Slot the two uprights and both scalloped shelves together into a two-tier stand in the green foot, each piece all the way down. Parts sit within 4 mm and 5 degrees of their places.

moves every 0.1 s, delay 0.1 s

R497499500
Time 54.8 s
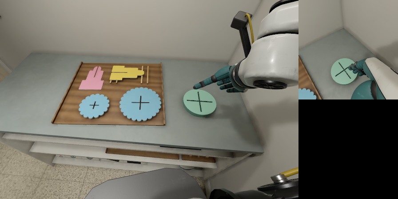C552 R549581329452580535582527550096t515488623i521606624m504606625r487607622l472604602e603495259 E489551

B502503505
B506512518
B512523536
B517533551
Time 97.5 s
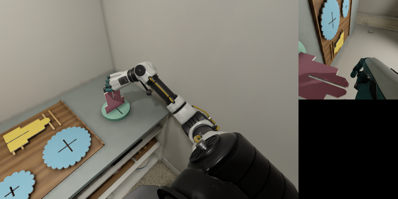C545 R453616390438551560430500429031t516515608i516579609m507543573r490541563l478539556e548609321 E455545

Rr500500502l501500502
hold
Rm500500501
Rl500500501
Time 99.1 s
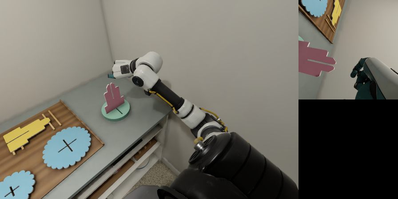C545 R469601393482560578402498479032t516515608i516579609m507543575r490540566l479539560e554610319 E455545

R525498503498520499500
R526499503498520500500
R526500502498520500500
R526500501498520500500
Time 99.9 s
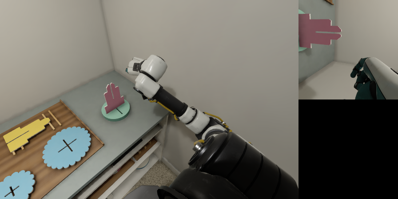C545 R492602395525565572406497535032t516515608i516579609m507543575r490540566l479539560e558611315 E455545

R523499495500518502500
R518499495500515502500
R512499496500510501500
R505498497500505500500
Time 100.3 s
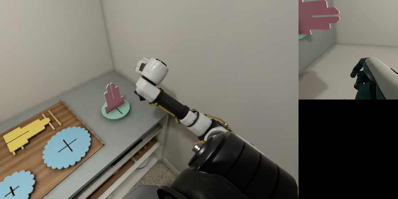C545 R503602393540566563418495557032t516515608i516579609m507543575r490540566l479539560e559612314 E455545

hold
hold
R498499499
B501502503
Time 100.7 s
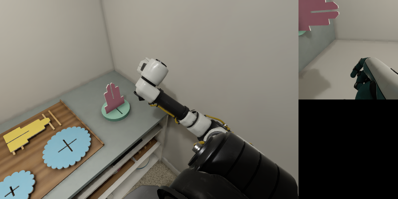C545 R504602392543567561421495561032t516515608i516579609m507543575r490540566l479539560e559612313 E455545

B504507511
B508514524
B512522537
B515529549
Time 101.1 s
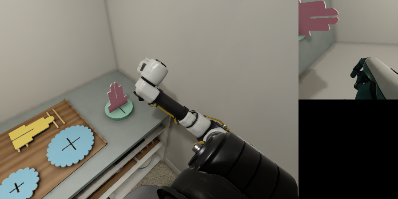C545 R504602392542567561421494561032t516515608i516579609m507543575r490540566l479539560e556613313 E455545

B518536558
B520541566
B521544572
B522547578
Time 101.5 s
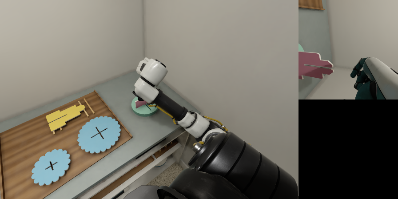C546 R504602392543567561421495561032t516515608i516579609m507543575r490540566l479539560e557613312 E455545

B523549580
B523547578
B523546576
B521543571
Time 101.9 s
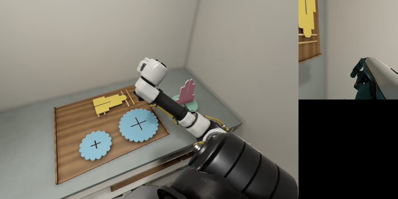C545 R504602392543567561421495561032t516515608i516579609m507543575r490540566l479539560e558613313 E455545

B519539564
B516533555
B514527545
B510520533
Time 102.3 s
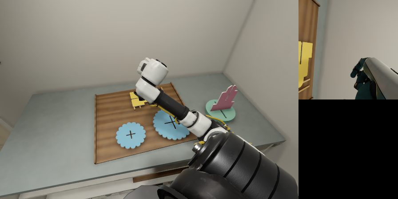C545 R505602392543566561421495561032t516515608i516579609m507543575r490540566l479539560e561612313 E455545

B506511519
hold
hold
hold
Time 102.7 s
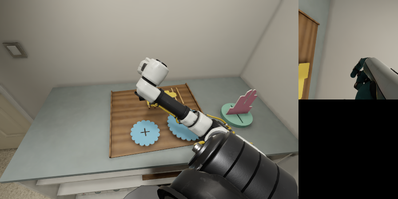C545 R505602393543566561421495561032t516515608i516579609m507543575r490540566l479539560e562612314 E455545

hold
hold
hold
hold
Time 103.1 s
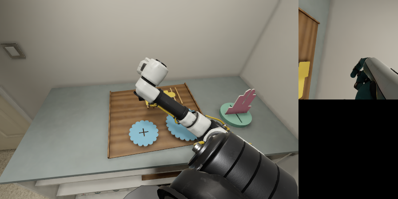C545 R504602392543567561421495561032t516515608i516579609m507543575r490540566l479539560e558612313 E455545

hold
hold
R504505506499504500500
R509513513498509501500
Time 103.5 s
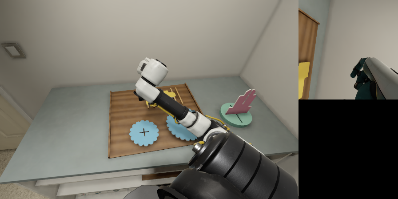C545 R504602392543567561421495561032t516515608i516579609m507543575r490540566l479539560e559612313 E455545

R515522520497513501500
R519528524497515501500
R521532526497517501500
R521533526497517502500
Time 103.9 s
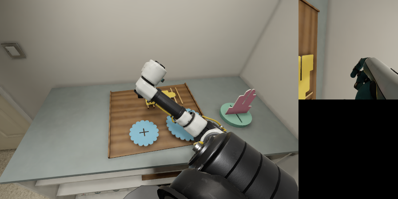C545 R511611400551570551432497573032t516515608i516579609m507543575r490540566l479539560e556614313 E455545

R520534525498517503500
R519535525499517503500
R519535525499517503500
R519533524498517503500
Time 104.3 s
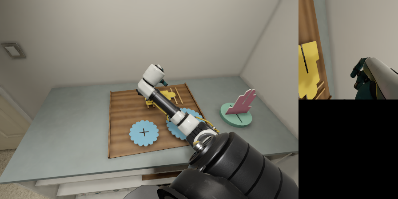C545 R520626410559574534452498588032t516515608i516579609m507543575r490540566l479539560e549616314 E455545

R519532522498517503500
R519531520498516503500
R517528515499513502500
R514522509500508501500
